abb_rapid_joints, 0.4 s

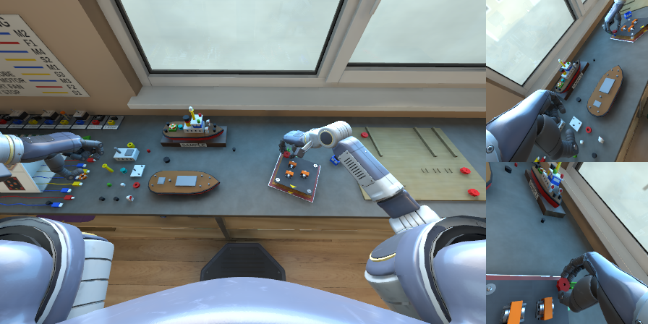R joints 60 51 -83 93 56 -61 -10, 515 -187 52, 0 -1 -100, 80 60 -1, 23, tips 13 28 124, 24 66 126, 6 66 125, -10 41 58, -21 40 53. L joints 102 64 -59 106 92 -94 -31, 344 420 232, 0 -1 -100, -88 48 0, 21, tips 17 -22 107, 17 -72 108, 6 -43 74, -10 -40 66, -21 -39 60. Torso joints 564. Base. Head 0 57. Camera 102 1 632, 54 0 -84, 0 -100 0
T_ROB_R: MoveAbsJ [59.9,50.6,-83.4,92.8,56.3,-60.6,-9.8], vmax, fine, tool0;
T_ROB_R: g_MoveTo 22.5;
T_ROB_R: Set_thumb [13.5,28.2,124.1];
T_ROB_R: Set_index [24.0,65.7,125.6];
T_ROB_R: Set_middle [6.1,65.8,125.1];
T_ROB_R: Set_ring [-9.6,40.6,58.3];
T_ROB_R: Set_little [-21.2,40.0,53.3];
T_ROB_L: MoveAbsJ [102.1,63.9,-58.9,106.1,91.7,-93.8,-30.9], vmax, fine, tool0;
T_ROB_L: g_MoveTo 20.5;
T_ROB_L: Set_thumb [17.0,-22.2,106.6];
T_ROB_L: Set_index [16.7,-72.0,107.5];
T_ROB_L: Set_middle [6.1,-43.4,74.2];
T_ROB_L: Set_ring [-9.7,-40.2,66.3];
T_ROB_L: Set_little [-21.4,-39.1,59.7];
Set_torso [564.2];
Set_base [0.0,0.0,0.0];
Set_head [0.0,57.3];

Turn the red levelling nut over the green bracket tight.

T_ROB_R: MoveAbsJ [50.7,39.5,-79.8,100.4,12.7,-79.5,48.0], vmax, fine, tool0;
T_ROB_R: g_MoveTo 8.6;
T_ROB_R: Set_thumb [17.4,34.2,123.0];
T_ROB_R: Set_index [23.0,62.0,124.5];
T_ROB_R: Set_middle [6.1,61.4,123.6];
T_ROB_R: Set_ring [-10.6,42.0,56.6];
T_ROB_R: Set_little [-21.0,40.5,52.3];
T_ROB_L: MoveAbsJ [102.1,63.9,-59.0,106.1,91.6,-93.7,-30.9], vmax, fine, tool0;
T_ROB_L: g_MoveTo 20.6;
T_ROB_L: Set_thumb [17.3,-22.5,106.7];
T_ROB_L: Set_index [16.7,-72.1,107.6];
T_ROB_L: Set_middle [6.1,-43.2,74.7];
T_ROB_L: Set_ring [-9.8,-40.5,66.7];
T_ROB_L: Set_little [-21.1,-38.4,58.9];
